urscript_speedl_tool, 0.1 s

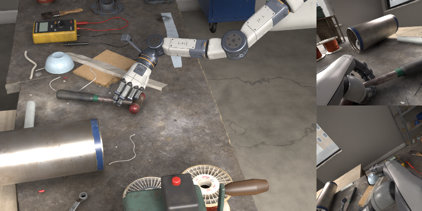R -8 703 1727, -31 31 -90, -95 -3 32, 96, tips 15 -12 123, 21 106 124, 4 106 125, -13 107 122, -28 104 102. L -133 980 1326, -47 85 -23, 17 35 92, 12, tips 15 -33 124, 23 -60 125, 6 -59 125, -10 -40 63, -21 -39 57. Camera 1000, 0 60 80, 100 0 0

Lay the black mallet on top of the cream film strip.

speedl(in_tool([0.000, 0.000, 0.000, 0.00, 0.00, 0.00]), a=5) # right
rq_move(0) # right
set_thumb([0.000, 0.000, 0.000]) # right
set_index([0.000, 0.000, 0.000]) # right
set_middle([0.000, 0.000, 0.000]) # right
set_ring([0.000, 0.000, 0.000]) # right
set_little([0.000, 0.000, 0.000]) # right
speedl(in_tool([0.000, 0.000, 0.000, 0.00, 0.00, 0.00]), a=5) # left
rq_move(255) # left
set_thumb([0.000, 0.000, 0.000]) # left
set_index([0.000, 0.000, 0.000]) # left
set_middle([0.000, 0.000, 0.000]) # left
set_ring([0.000, 0.000, -0.013]) # left
set_little([0.000, 0.000, 0.000]) # left
